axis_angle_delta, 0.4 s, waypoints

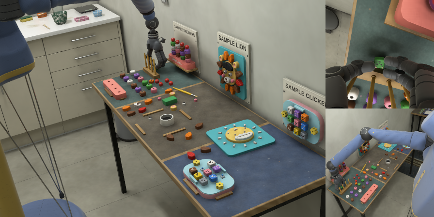R 921 -106 830, -3 1 -100, -8 -100 0, 17, tips 0 -21 159, 15 18 160, -15 18 160. Base. Camera -620 -1880 1735, 59 67 -45, 71 -70 -11

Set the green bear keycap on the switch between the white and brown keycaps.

position: -0.9 -1.2 10.2; rotation: 0.06 -0.03 -1.00 2.7; gripper: 0.3; thumb: 0.0 0.9 -0.5; index: 0.0 -0.6 -0.4; middle: 0.0 -0.8 -0.3
base: 0.0 0.0 0.0
